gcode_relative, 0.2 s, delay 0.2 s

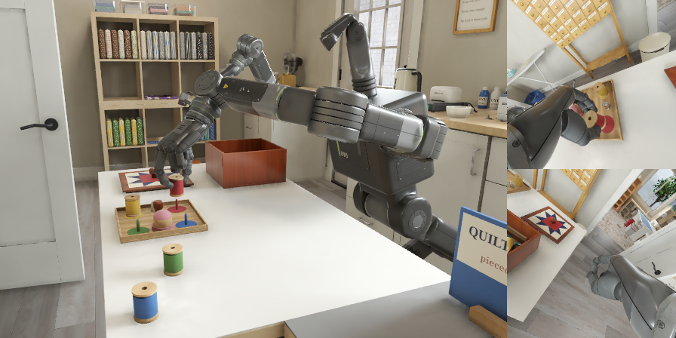R 400 -396 193, 0 -1 -100, 100 1 0, 0, tips 33 78 94, 29 110 121, 6 40 64, -10 37 59, -22 38 55. L 658 96 74, 0 0 -100, -92 -38 0, 25, tips 15 -26 124, 24 -65 125, 6 -66 125, -10 -43 56, -22 -42 51. Base. Camera 798 966 328, -34 -91 -25, -94 35 0

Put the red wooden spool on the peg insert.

T2 G91 G1 X0.8 Y0.1 Z-13.1 A0.0 B0.0 C0.0 S10.2
